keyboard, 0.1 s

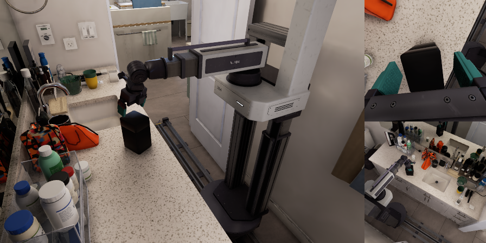R -215 504 859, -27 94 21, 61 0 79, 94. Base. Camera 698, 0 56 83, 100 0 0

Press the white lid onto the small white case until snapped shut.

B 0 -18 0.0
